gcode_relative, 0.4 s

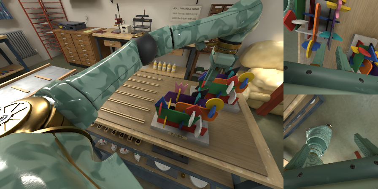R 354 -290 293, 0 0 -100, 0 -100 0, 110. L 573 142 271, -2 5 -100, 90 43 0, 26. Base. Head 46 41. Camera 118 60 522, 52 54 -66, 72 -69 0

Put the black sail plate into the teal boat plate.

T2 G91 G1 X-29.3 Y65.6 Z12.6 A0.1 B-0.1 C0.0 S45.3
